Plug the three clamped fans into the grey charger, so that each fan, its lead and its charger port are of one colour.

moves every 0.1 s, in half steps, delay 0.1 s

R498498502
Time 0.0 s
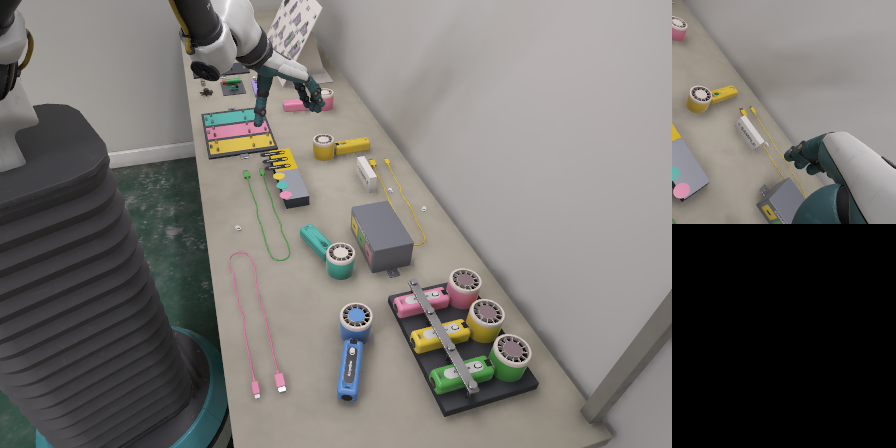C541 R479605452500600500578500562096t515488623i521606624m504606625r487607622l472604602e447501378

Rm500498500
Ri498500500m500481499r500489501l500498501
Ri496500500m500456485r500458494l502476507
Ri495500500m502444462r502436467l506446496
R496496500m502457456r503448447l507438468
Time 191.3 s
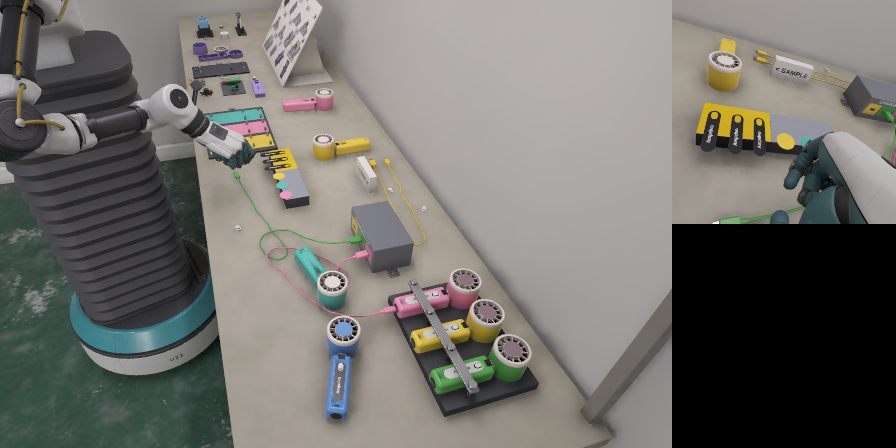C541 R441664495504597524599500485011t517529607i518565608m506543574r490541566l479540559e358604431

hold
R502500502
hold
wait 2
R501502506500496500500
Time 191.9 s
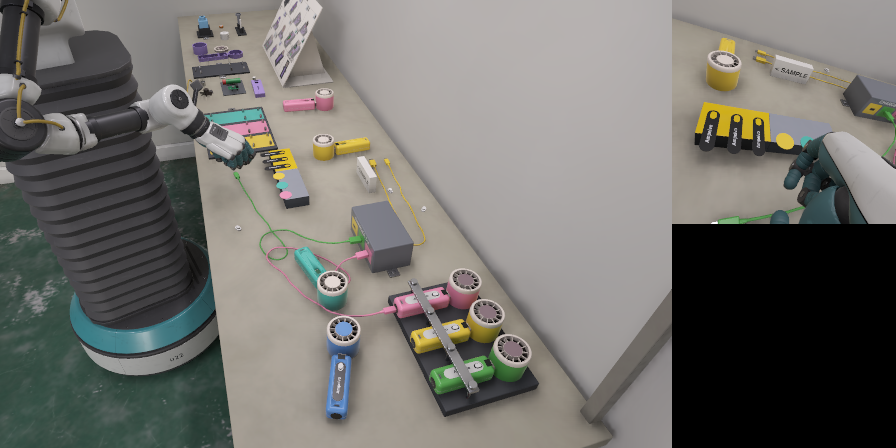C541 R441664495504597524599500485011t517529607i518565608m506543574r490541566l479540559e358604431

R499506508500490500500
R499512512500482500500
R498518516500474500500
R498524520500468500500
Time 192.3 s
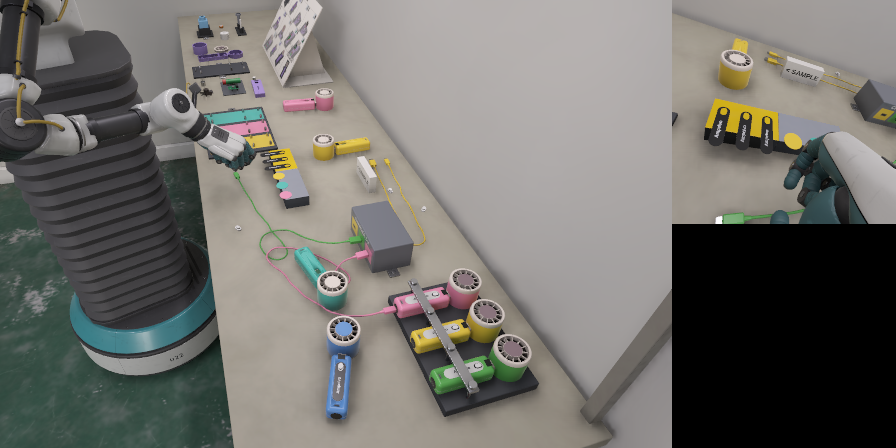C541 R441667497501597525600500497011t517529607i518566608m506543574r490541566l479540559e358604431

R498524520500466500500
R498524520500466500500
R498524520500466500500
R498526520500466500500
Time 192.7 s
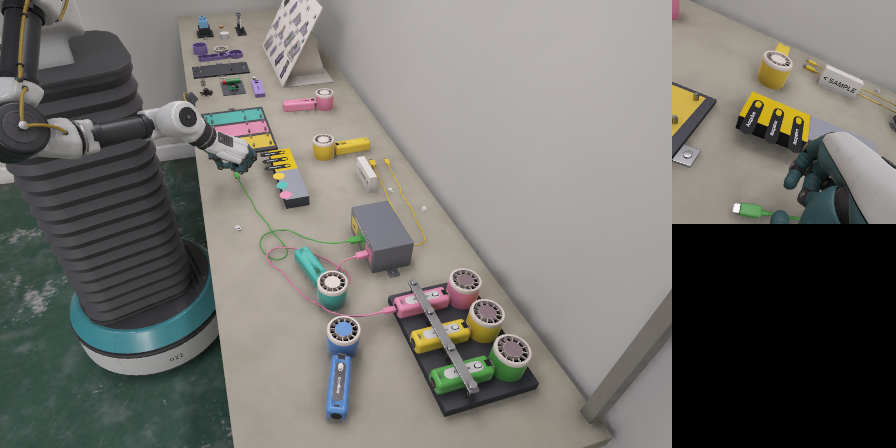C541 R440672501495597524598500521011t517529607i518566608m506543574r490541566l479540559e358607433

R498526518500468500500
R498526516500474500500
R499526510500480500500
R499526508
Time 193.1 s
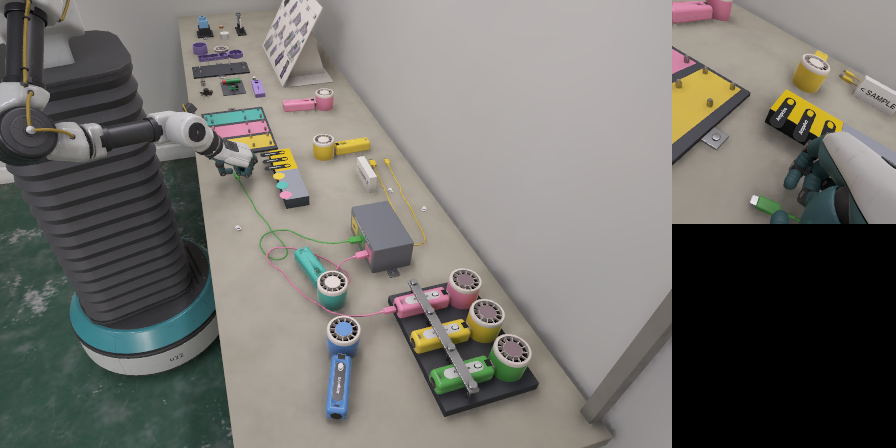C541 R439678503490597523592500540011t517529607i518566608m506543574r490541566l479540559e359611437

R500524504500496500500
R500516504
R500510502
hold
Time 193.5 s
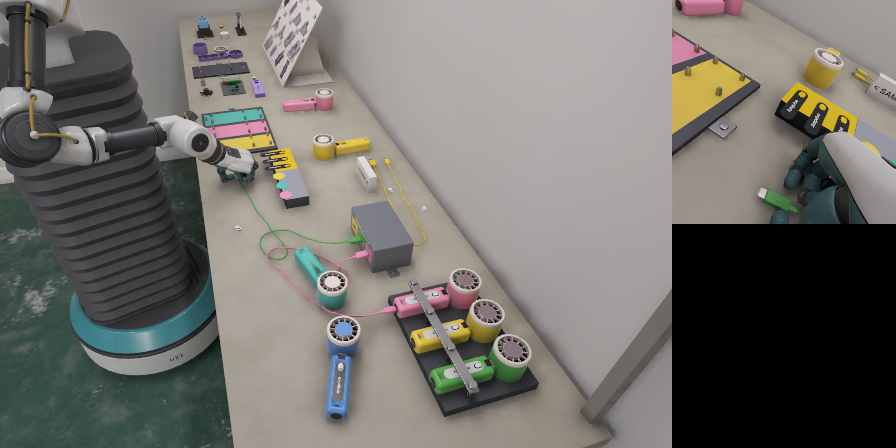C541 R439682504490597523591500541011t517528606i518565608m506543574r490541566l479540559e358614440

hold
hold
Rt500505500i500495500
hold
Ri500495500
